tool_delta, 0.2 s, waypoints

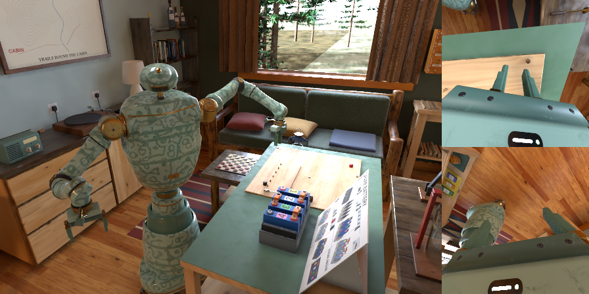R -518 755 890, -5 100 8, -87 0 -49, 110. L 337 736 1673, 0 100 -1, 69 1 73, 30. Base. Camera 802, -1 41 91, 100 2 0

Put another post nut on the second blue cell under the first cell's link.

R500500500 L515524513500500482500 B500500500
